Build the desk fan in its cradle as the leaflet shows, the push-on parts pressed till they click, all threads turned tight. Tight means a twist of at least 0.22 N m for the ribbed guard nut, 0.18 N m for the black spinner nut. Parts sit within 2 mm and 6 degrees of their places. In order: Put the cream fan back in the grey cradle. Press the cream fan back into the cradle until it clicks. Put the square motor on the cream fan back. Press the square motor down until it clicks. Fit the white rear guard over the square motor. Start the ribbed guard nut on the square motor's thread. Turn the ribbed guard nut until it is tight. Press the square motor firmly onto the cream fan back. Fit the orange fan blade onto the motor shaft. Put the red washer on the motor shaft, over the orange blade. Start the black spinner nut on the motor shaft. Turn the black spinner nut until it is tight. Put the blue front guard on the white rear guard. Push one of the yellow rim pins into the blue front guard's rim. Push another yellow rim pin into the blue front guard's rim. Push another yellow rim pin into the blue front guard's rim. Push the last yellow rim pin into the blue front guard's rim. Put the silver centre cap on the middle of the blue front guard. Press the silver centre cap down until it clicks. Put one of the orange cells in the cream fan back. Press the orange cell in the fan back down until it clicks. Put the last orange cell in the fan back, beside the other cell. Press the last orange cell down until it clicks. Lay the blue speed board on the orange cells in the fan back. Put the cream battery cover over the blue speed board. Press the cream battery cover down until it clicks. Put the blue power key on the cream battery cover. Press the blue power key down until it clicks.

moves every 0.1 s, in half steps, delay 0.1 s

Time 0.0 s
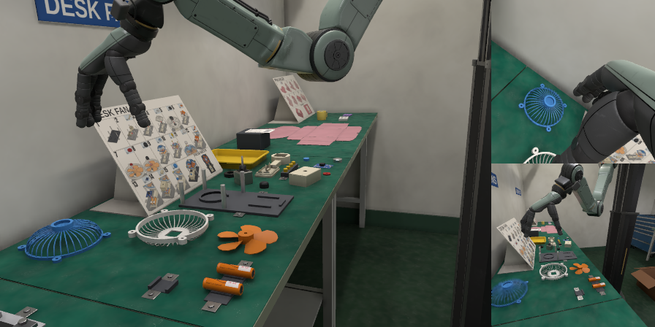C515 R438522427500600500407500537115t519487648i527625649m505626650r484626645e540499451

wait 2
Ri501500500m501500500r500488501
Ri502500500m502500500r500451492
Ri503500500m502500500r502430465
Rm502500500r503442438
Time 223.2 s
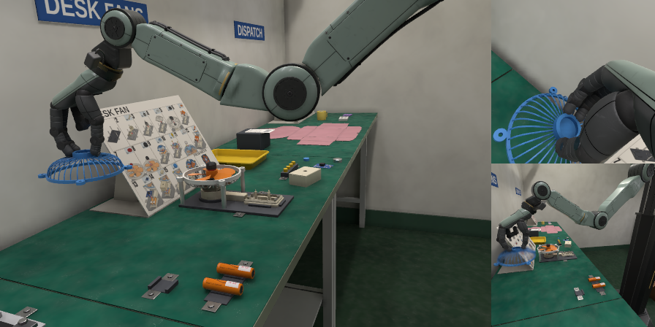C515 R417537448499600500403499525036t519526649i531580650m508581650r487552568e526518429

R597504540
R596508542499496497500
R593510547
R590510552499496497500
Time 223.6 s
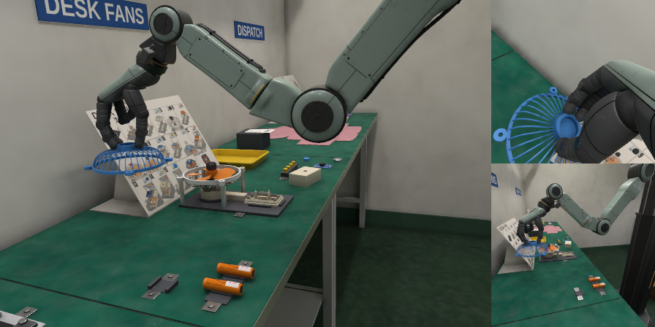C515 R441538458499600500403499522036t520526649i531580650m508581650r487552568e540528433

R585510561499496497500
R579510569499496497500
R573512577499496497500
R566512584500494500500
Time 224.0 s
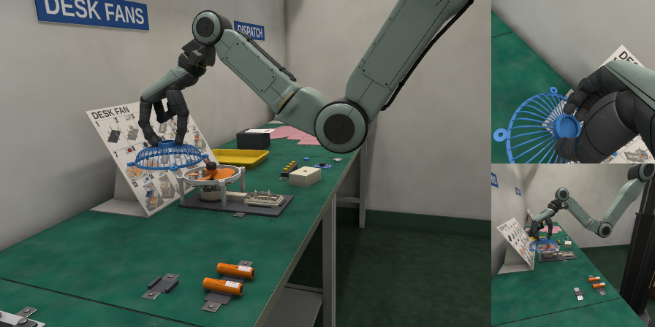C515 R459540473499600500402499519036t520526649i531580650m508581650r487552568e551533438

R559510587
R556514585499496497500
R550528575499496497500
R540538562
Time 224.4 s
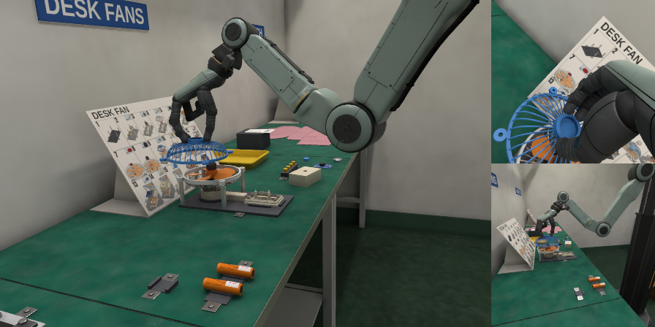C515 R471544491499600499401500515036t520526649i531580650m508581650r487552568e557534445

R522546532
R506542509
R500524500
hold
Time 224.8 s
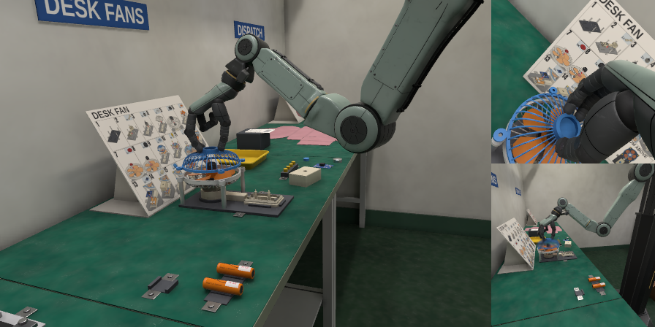C515 R474552495500600499401500515036t520526649i531580650m508581650r487552568e561535445

R500500500502498501500
hold
R501500498500500500500
R499502497
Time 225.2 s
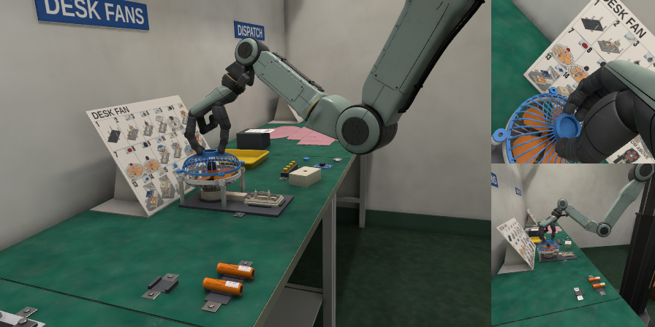C515 R474552495499600500401499515036t520526649i531580650m508581650r487552568e561535445

R499506497501500498500
R498512499
R498514499
R500510500
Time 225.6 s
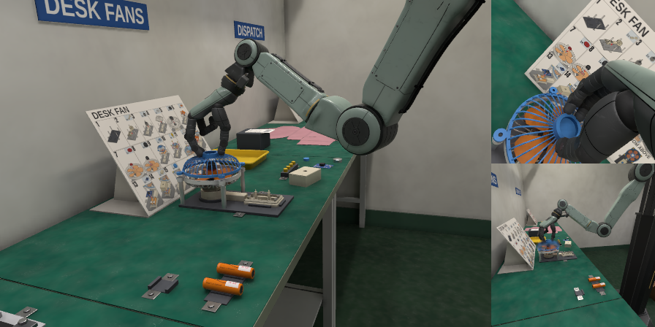C515 R474554495500600500401500515036t520526649i531580650m508581650r487552568e561536444

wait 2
R500500500
hold
Rt501505499i499497499m500498499
Rt500501500i500499500m500499500
Rt500499500i500501500m500501500
hold
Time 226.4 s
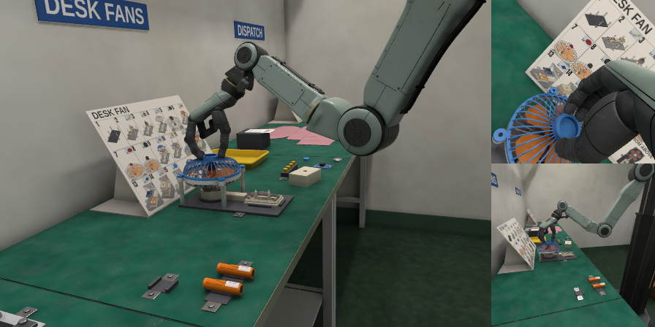C515 R474555495500600500401500515039t519524649i531581650m508582650r487552568e562536444

R500498500t500499500i500501500m500501500
Ri500501500m500501500
Rt500496500i500504500m500504500
Rt500494500i500509500m500509500r500498504
Rt500494500i500510500m500510500r500497507
Rt500497500r500497508
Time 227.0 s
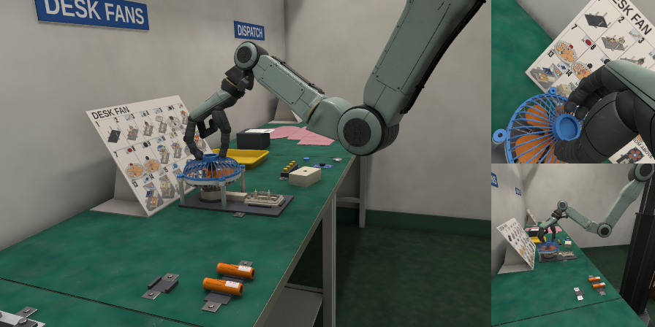C515 R474555495500600500401500515050t519519649i531588650m508589650r487551570e562536444

Rt500500499r500499506
Rt500501500r500500505
Rr500500503
hold
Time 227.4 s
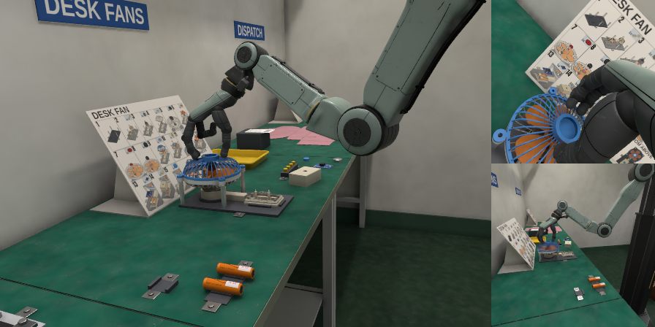C515 R474555495500600500401500515056t519519649i531593650m508594650r487549579e562536444

hold
hold
R501494498
R501480498
R500470500
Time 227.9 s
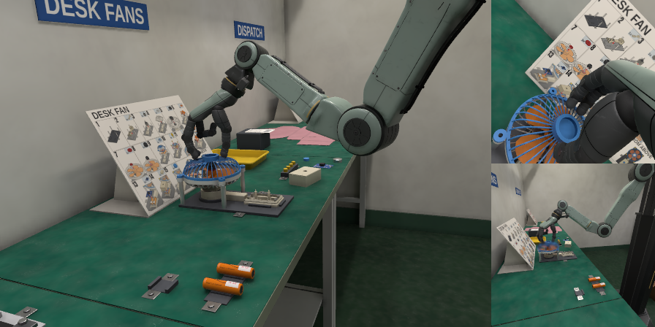C515 R474553495500600500401500515056t519519649i531593650m508594650r487549579e561536444

R499468502
R500474500
R500484500
hold
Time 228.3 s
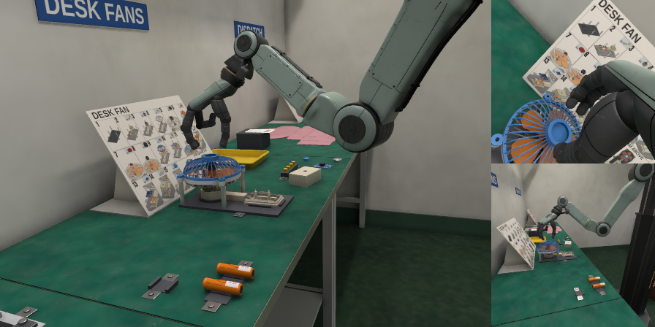C515 R474548495500600501401500515056t519519649i531593650m508594650r487549579e559534446

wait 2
Rt500498500i499503501m500498499
Rt500490501i497512502m499482490
Rt500479501i494519501m498469473
Rt500474499i491524498m499464456
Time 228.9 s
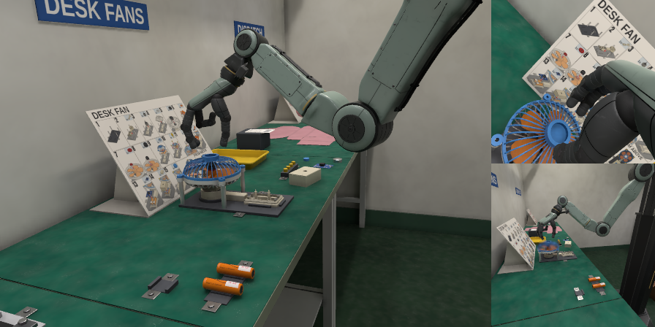C515 R474548495500600500401500515063t519508650i528606652m506574637r487549579e559534446

Rt501479497i493519497m501478454
Ri495511497
Rt500496499
Rm501500496
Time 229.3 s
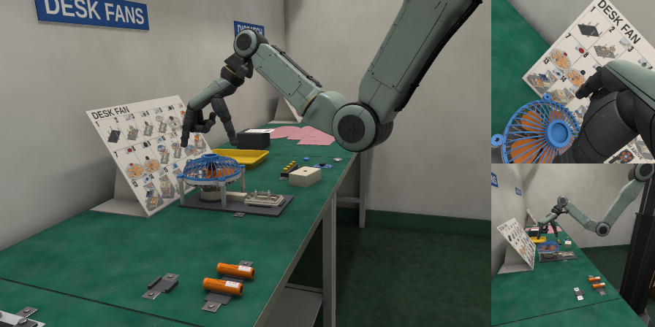C515 R474548495500600500401500515082t520487647i520625648m507552592r487549579e559534446

hold
Rt500504501i500498501
R509492508t500508501i499491502
R523478521500502500500t500510501i500487502
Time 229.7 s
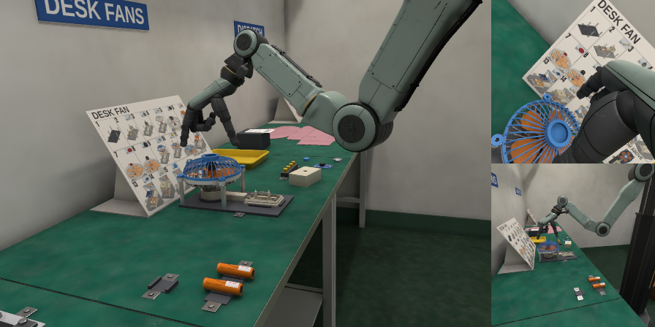C515 R474547495500600500401500515079t519490648i520624649m508552590r487549579e559534446

R542482539500506500500t500510500i500487500
R563504557500508500500t500510500i500490500
R574522566500510500500t500510500i500491500
R575524569498510499500t500511500i500490500
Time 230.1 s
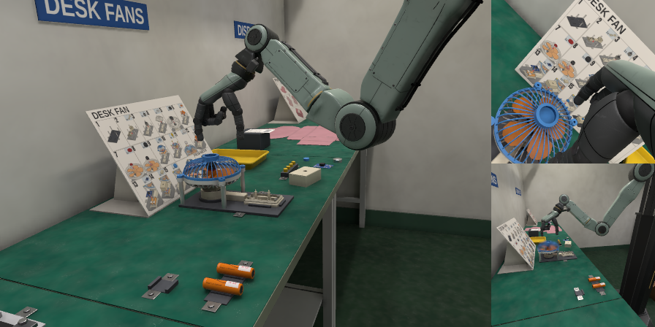C515 R487547507500600501402500520055t520505649i520606650m508552590r487549579e565535450

R575524569498508499500t500511500i500489500
R576526567501508498500t500510500i500490500
R576526567501510498500t500510500i500490500
R576524567500510500500t500510500i500490500
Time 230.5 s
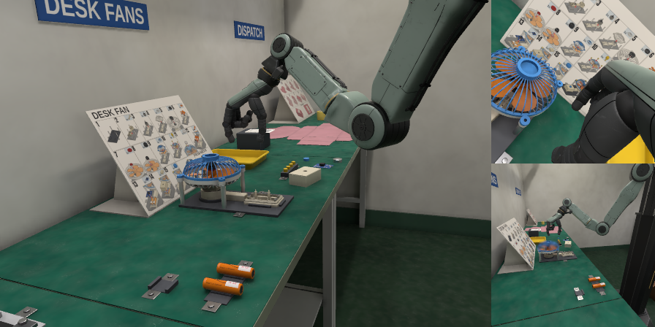C515 R502552520500600500403500526038t520516649i520594650m508552590r487549579e572536453

R573522568500510500500t500509500i500489500
R575524569501510498500t500510500i500494500
R574526566501510498500t500509500i501494500
R571530564501508498500t500502499i501494499m500500499
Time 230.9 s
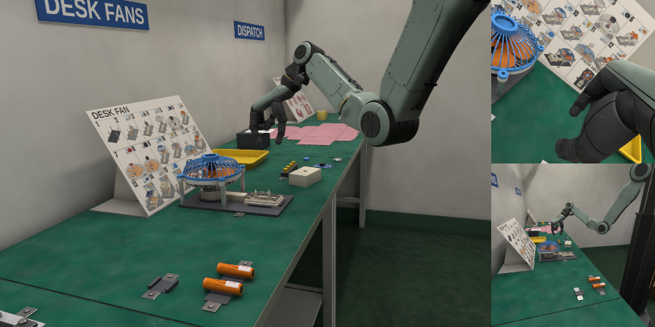C515 R521558537500600499406500534018t519530649i520582650m508552590r487549579e579535458

R554536549503506499500t500499500i500497500m499500500
R530544528t500502500
R509536508501502498500t500504500i500497500m500500499
R502516501t500501500i500501500m500501500
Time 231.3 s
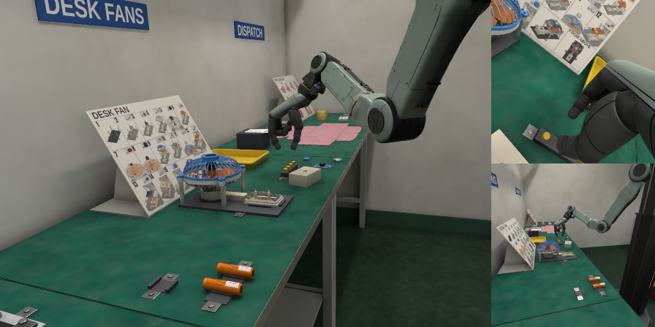C515 R528566544500600499407500537014t520532649i520579650m508552589r487549579e582535460

Rt500501500i500500499
Ri500502500m500500501
hold
hold
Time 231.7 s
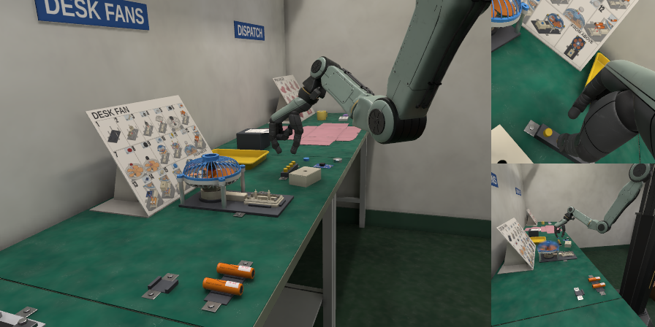C515 R529567544500600500407501537014t520532649i521579650m508553590r487549579e582535459

R498498499
hold
hold
R498502499
R499522495
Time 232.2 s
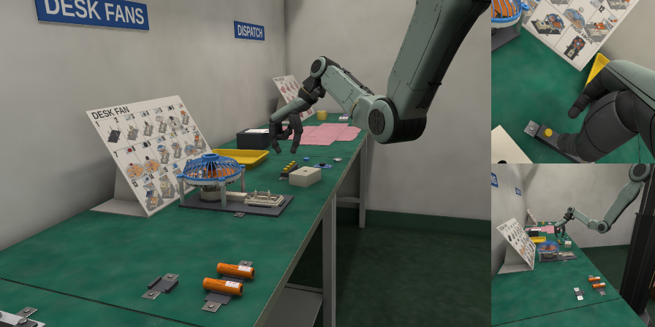C515 R528567544501600500407501537014t520533649i521580650m508553590r487549579e582535459

R496544491
R495554490
R496554491
R499544495
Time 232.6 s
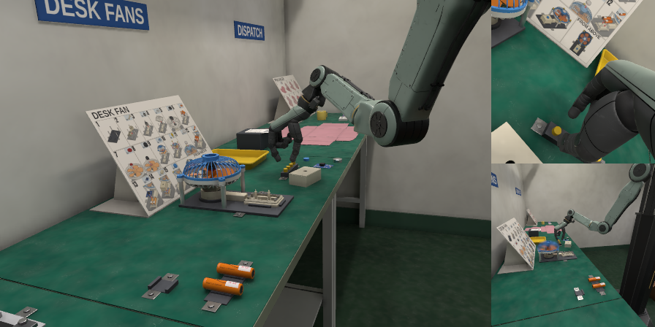C515 R528576543501600500407501537014t520533649i521580650m508553590r487549579e582537456

R501530498
R500514500
hold
hold
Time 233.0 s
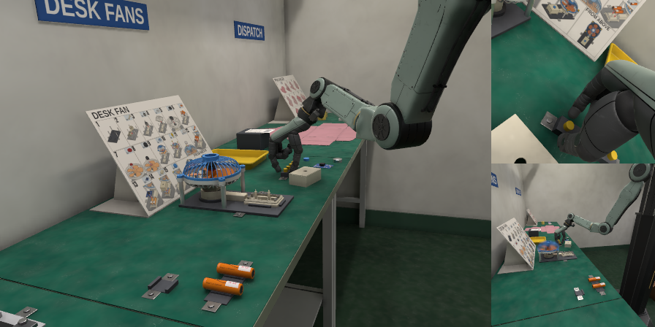C515 R527581542501600500407501537014t520533649i521580650m508553590r487549579e582537455

R501500498
Rt500502500i500498500
R500500500t500505500i500495500
Rt500505500i500495500
Rt500505500i501495500
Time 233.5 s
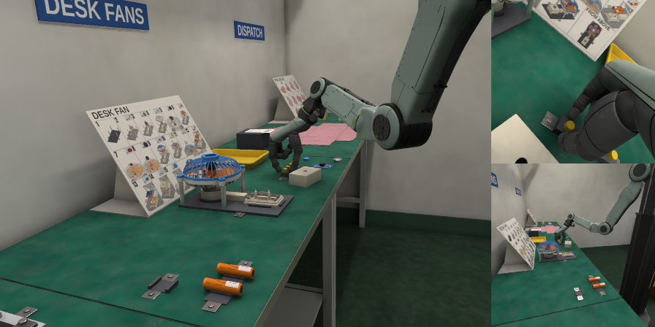C515 R528581542501600500407501537010t520536649i521576650m508552590r487549579e582537455

Rt500504500i501495500
Rt500504500i500499500
Rt500504499i500495499m500500499
Rt500505498i501493498m500500497r500500498
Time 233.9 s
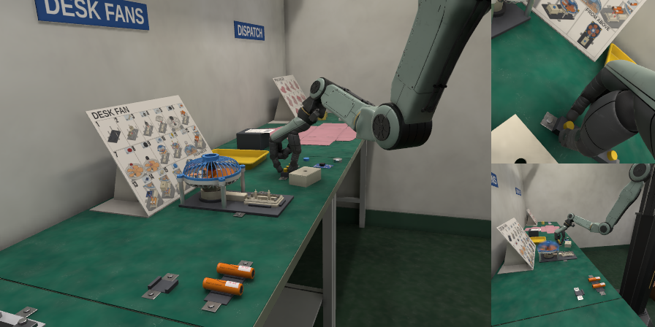C515 R527581542501600500407501537005t520539649i521574651m508552590r487549579e582537455

Rt500507498i501491498r500500497
Ri501493498m500500497
Rt500506499i501493498m500500497r500500498
Rt500507498i501492497m500500497r500501498
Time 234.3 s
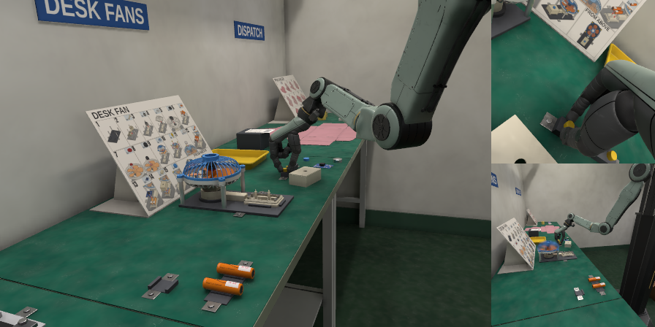C515 R527581542500600500407500537001t520542648i521571650m508553586r487549576e582537455

Rt501508498i502491498m500500497r500501498
R500500500t501509497i501490497r500501498
R500486500t501510497m500500498r500500498
R500470500t502512497i502488496m500500498r500500498
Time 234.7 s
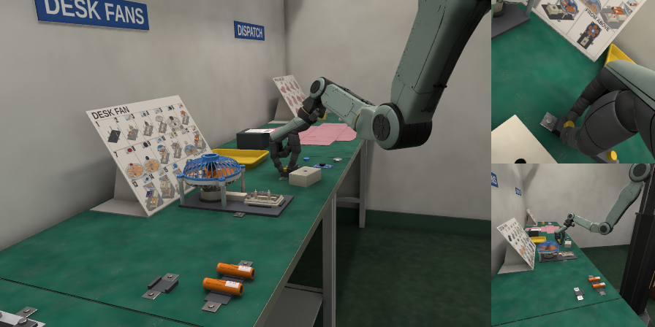C515 R527581542501600500407501537000t519542648i521570650m508553583r487550574e582537455

R498456496i502487496m500500497r500500498
R490452485499496502500t501509497i501491497m500500496r500501497
R472456457499486502500r500501497
R454462432500478500500t502512496i502489496m500501497r500501497
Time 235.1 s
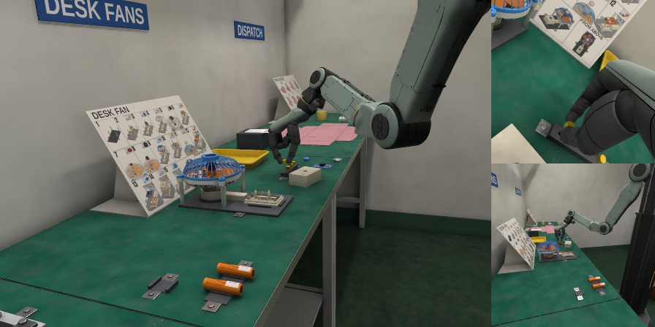C515 R526571540500600500406500535000t519542648i521570650m508553579r487550571e581537454

R444466419500474500500t502514495i502486495
R442468415499472502500t502516495i503484495m500501498r500501498
R443470414499472502500t502519494i503482494
R443470414499472502500i503481493
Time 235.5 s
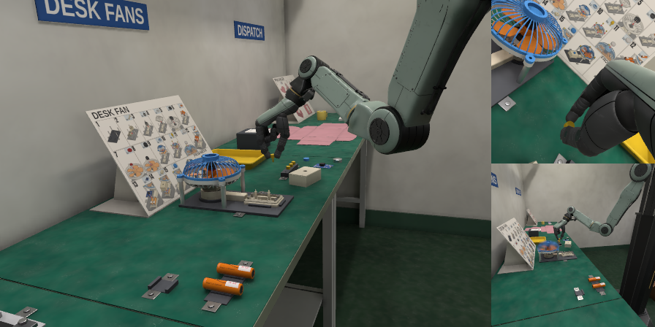C515 R514564522499600501401499515000t519543648i522569650m508554576r487552568e578539449

R442468415498470503500t503521493i503479492
R440468414496470502500t504522492i504478491
R440470414497472501500
R440470414499472502500
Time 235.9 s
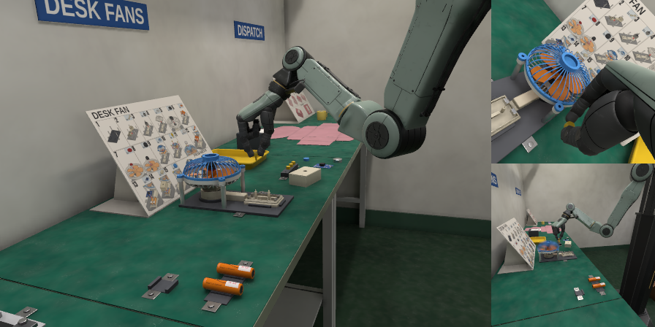C515 R501557503498600500400498494000t519543648i521569650m508554576r487552567e573539445

R442468415498472503500
R443470416498472503500
R443488416499472502500
R448508424497474501500
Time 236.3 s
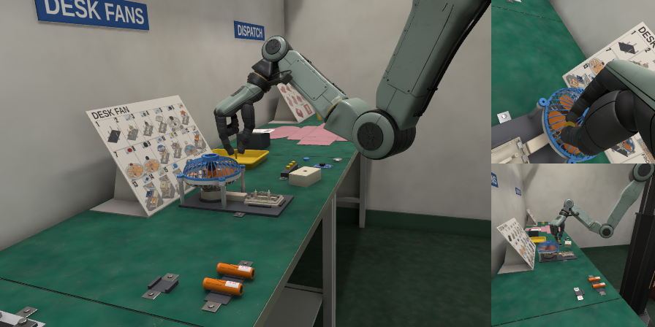C515 R487551482497600500405497470000t519543648i522569650m508554576r487552567e567538443

R466530451497484501500
R486544480499494502500
R498532496
R500510500
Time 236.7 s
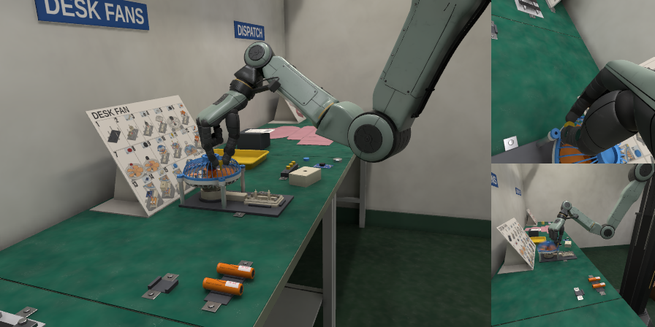C515 R482558475497600499407497463000t519543648i522569650m508554576r487552567e567539440

R500500500499500502500t504519494i503482493
Rt503512497i502488496m500500499
R500502500t503509497i501491497
R500508500t503510497
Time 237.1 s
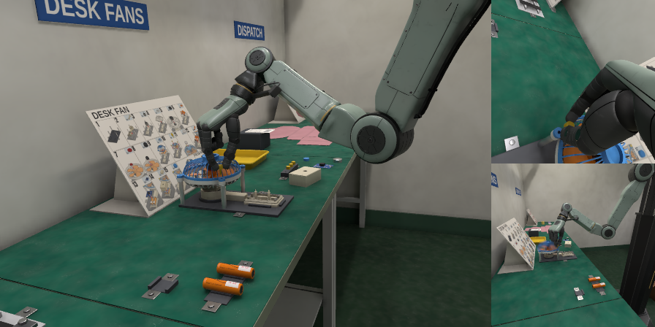C515 R482558475496600499407496463000t520542649i521569650m508554576r487552567e567539439

R503514499503500499500
R501516498
R501512498
R500506500
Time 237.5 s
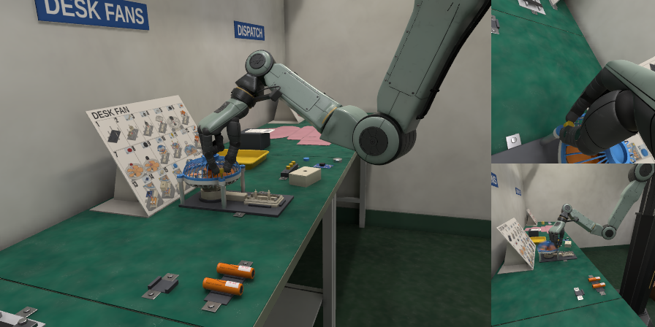C515 R482561475497600500407497463001t521542648i521570650m508554575r487552567e568540438

hold
hold
R500506500
R499510502502498501500
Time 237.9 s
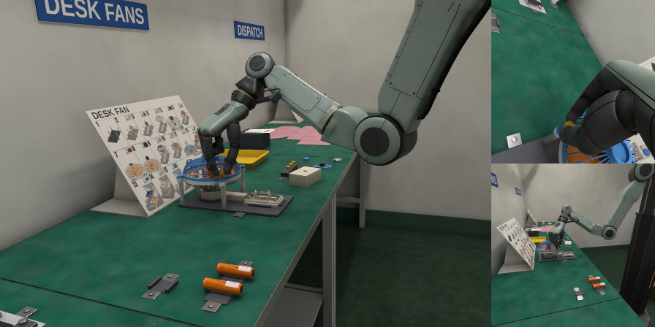C515 R482561475497600500407497463001t521542648i521570650m508554575r487552567e568540438

Rt501511497i502489497
R500506500t501514496i502487496m500500501
Rt502516495i503484495
Rt501510497i501490496
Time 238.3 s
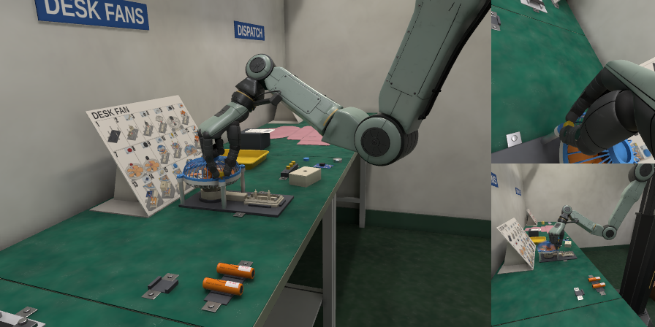C515 R482563475496600501407497462000t520543648i522570650m508554576r487552567e569540438

Rt501512496i502487495
Rt502520493i503480492r500500501
Rt502517494i503484494
R500504500
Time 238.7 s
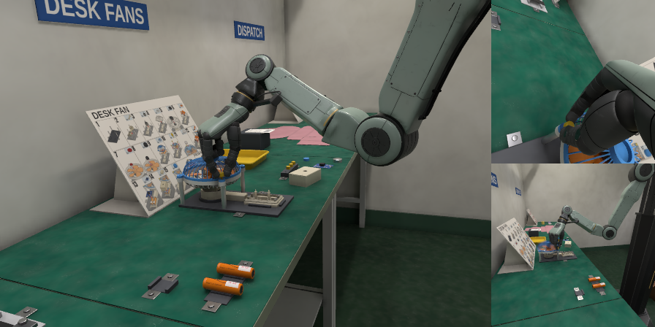C515 R482563475496600501407497462000t520543648i522569650m508554576r487552568e569540438

R500510500r500500499
R500512500t502518494i503482493
R500516500t503521492i504478491
R500518500t503525490i504475489
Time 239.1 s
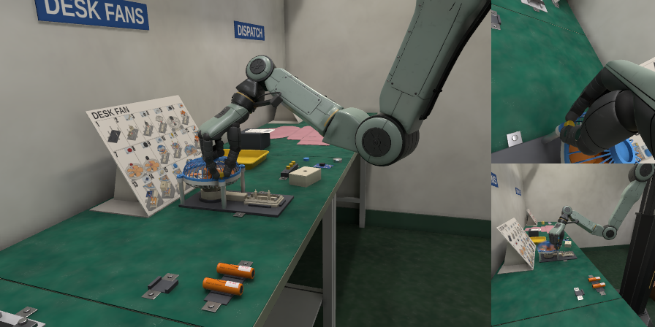C515 R482563475496600501408496462000t520543648i522569650m508554576r487552567e569540438

R500518500t504528488i504471487
R500516500t506531487i503468485
Rt508534484i505465482
R499508502i507466483
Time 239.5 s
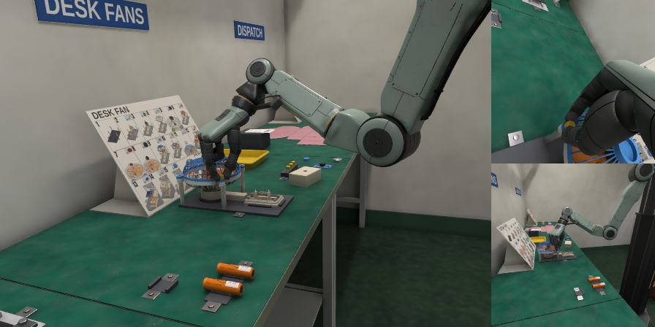C515 R482565475496600501408496462000t518543648i522569650m508554576r487552567e569540437

R500504504t509535483
R500502504
R499500502500502500500
R499500502
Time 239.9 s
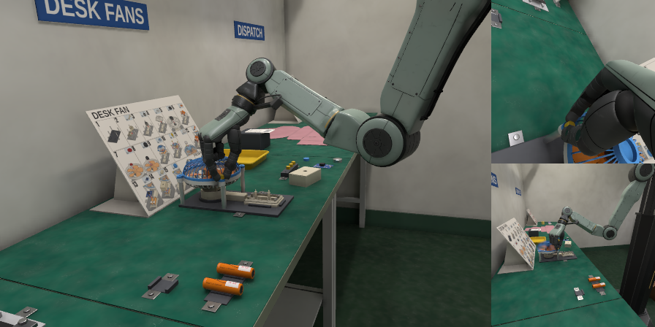C515 R482564475496600501407496462000t519544648i522569650m508554576r487552567e569540437

hold
hold
Rt506529488i505472487
Rt502511496i502489496
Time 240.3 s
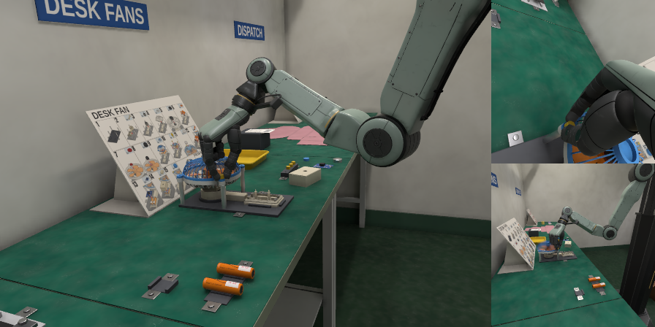C515 R482564475496600501407496463000t519544648i522569650m508554576r487552567e569540437

Rt500499500i499500500
R500500500i499500500
Ri499501500
Rt500500499
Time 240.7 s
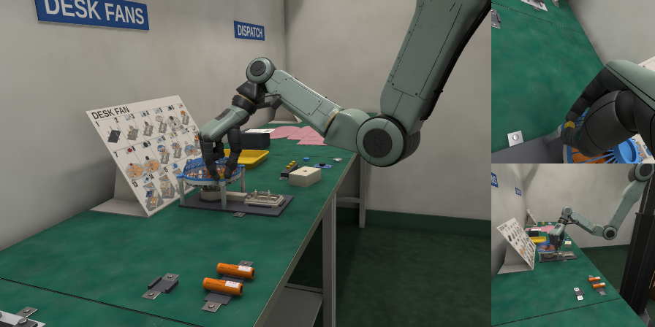C515 R482564475496600501407496463002t519541648i522570650m508554576r487552567e569540437

Rt500499499i499502499
Rt500494500i499507499m500500502r500499503
Rt501490501i499511500m500498508r500497507
Rt501492501i499508501m500499505r500497508
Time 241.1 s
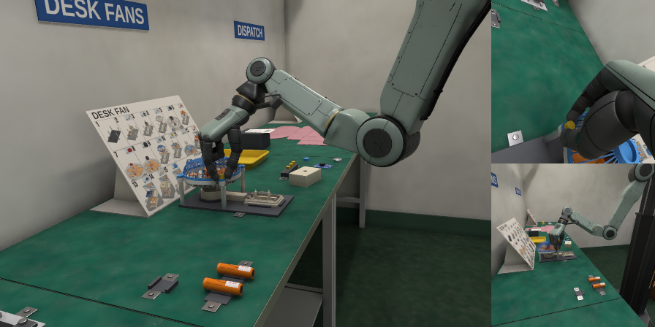C515 R482564475496600501407497463008t519537648i521575649m508554577r487551569e569540437

Rt500496501i499503501m500497506r500498508
Rm500498505
Rt500501500i500499500r500500503
Rm500500503r500500502
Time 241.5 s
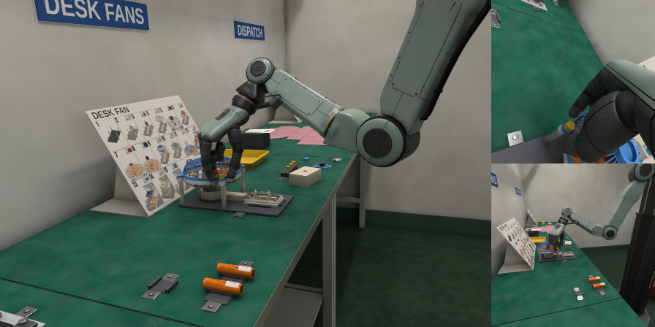C515 R482564475496600501407497463015t519532649i520581650m508551587r487548579e569540437

Rm500501502
hold
R500498500m499501502
R500486500m499501502
R500474500
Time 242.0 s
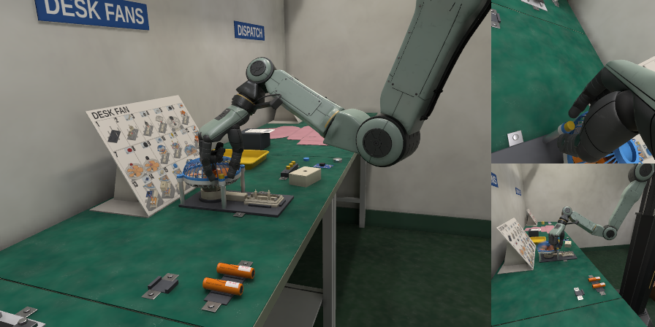C515 R482562475496600501407496463015t519532649i520581650m508552589r487548580e569540438

R500470500
R500474500
R499484502
R500494500
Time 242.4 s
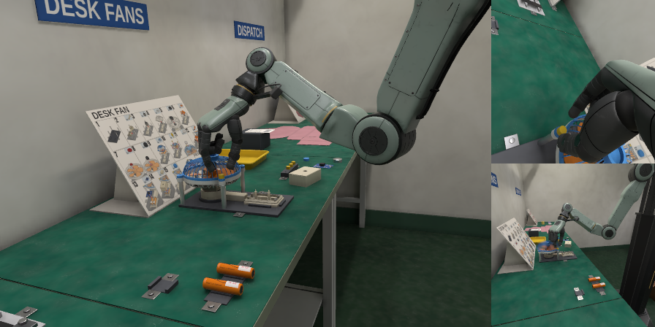C515 R482558475496600501407496463015t519532649i520581650m508552590r487548580e568539439

hold
hold
R508482514500504500500i500499500
R519466530500508500500
R534474556498516499500
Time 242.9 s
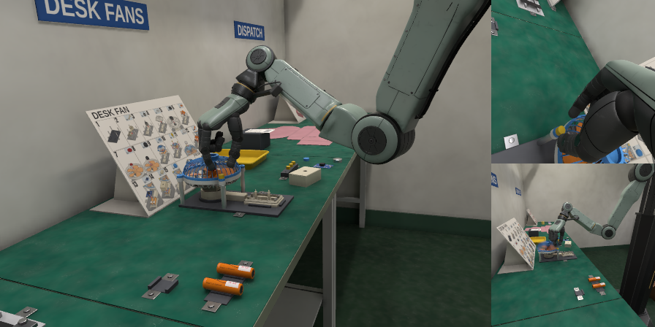C515 R484554478496600501406496466015t519532649i520580650m508552590r487548580e567539441

R548494576499522497500
R554502584499524497500
R554502584501524498500
R552502583501524498500
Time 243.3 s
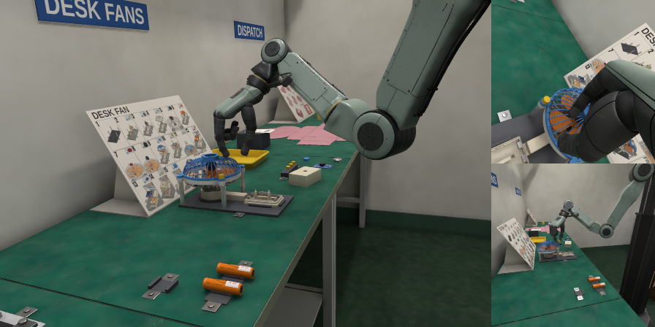C515 R495553496497600501402497483015t519532649i520580650m508552590r487548580e571538446

R552504583501524498500
R554504584501524498500
R554502584501524498500
R552502583499524497500
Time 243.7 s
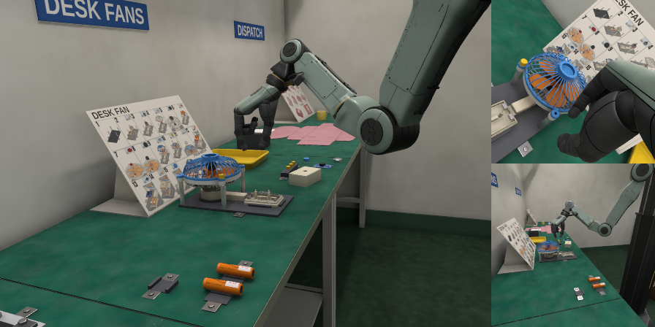C515 R507554515498600501400498501015t519532649i520580650m508552590r487548580e575537452

R554502584499524497500
R554502584501524498500
R553502582501524498500
R553502582501526498500
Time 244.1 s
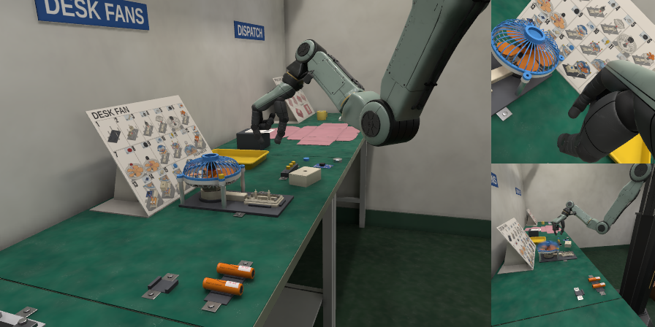C515 R518555531499600500401499517015t519532649i520580650m508552590r487548580e578534460

R551506582501524498500
R546524575501522498500
R540544562501518498500
R525552536503510499500
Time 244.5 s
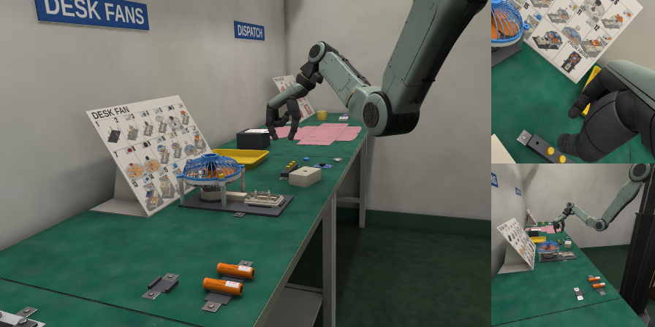C515 R530560550500600499406500535015t519532649i520580650m508552590r487548580e581531466

R509546512503504499500
R502528501
R498510499
hold
